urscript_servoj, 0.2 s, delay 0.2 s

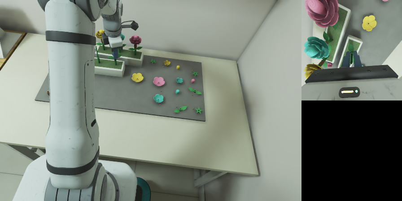R joints -3 36 96 2 47 67, 629 40 126, 2 3 -100, -90 -43 -3, 11. Torso joints 495. Base. Camera 13 -130 738, 54 -2 -84, 9 -99 8
servoj([-0.0602, 0.6238, 1.6794, 0.0343, 0.8137, 1.1634])
rq_move(229)
set_torso([0.495])
set_base([0.000, 0.000, 0.0000])

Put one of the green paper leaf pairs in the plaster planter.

servoj([-0.0602, 0.6431, 1.6843, 0.0354, 0.7903, 1.1620])
rq_move(206)
set_base([0.000, 0.000, 0.0001])
